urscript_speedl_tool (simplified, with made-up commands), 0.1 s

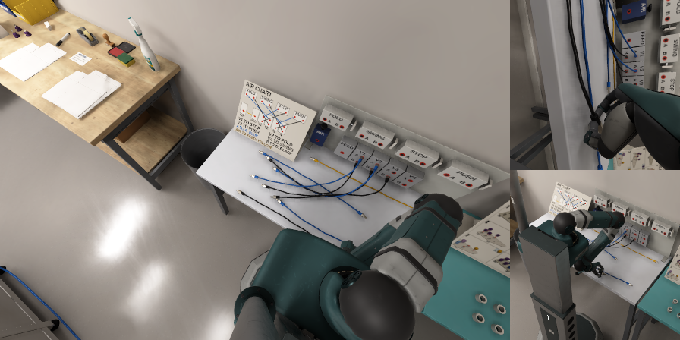R 412 977 84, 61 78 -14, 23 0 97, 2, tips 18 35 105, 18 59 107, 7 45 63. Base. Camera 1846, 0 90 44, 100 0 0

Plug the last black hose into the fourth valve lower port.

speedl(in_tool([-0.143, 0.103, -0.067, 0.12, 0.09, -0.45]), a=5)
rq_move(255)
set_thumb([0.000, 0.000, 0.000])
set_index([0.000, 0.000, 0.000])
set_middle([0.000, 0.000, 0.000])
set_base([0.000, 0.000, 0.00])
